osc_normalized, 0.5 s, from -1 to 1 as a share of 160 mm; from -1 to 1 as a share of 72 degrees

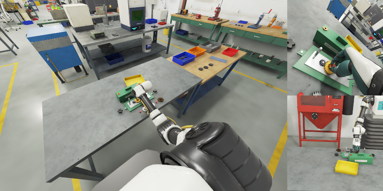R 552 -335 61, 0 0 -100, 100 1 0, 4, tips 16 36 124, 24 54 125, 5 56 125, -10 43 56, -22 42 51. Base. Head -36 47. Camera 55 -50 709, 55 -39 -74, -58 -81 0

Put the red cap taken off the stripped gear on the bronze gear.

[-0.004, -0.002, -0.044, 0.000, 0.000, 0.000, 1.00, 0.000, 0.000, 0.000, 0.000, 0.000, 0.000, 0.000, 0.000, 0.000, 0.000, 0.000, 0.000, 0.000, 0.000, 0.000, 0.000, 0.000, 0.000, 0.000, 0.000]
